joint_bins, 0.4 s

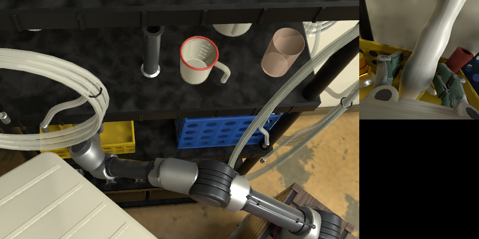R joints -22 57 67 -80 66 119, 1100 15 99, 58 -73 -36, -79 -62 0, 81. Camera 592 395 1458, 16 -34 -93, -78 -62 9

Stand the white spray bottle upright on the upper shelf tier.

128 128 127 129 128 127 93
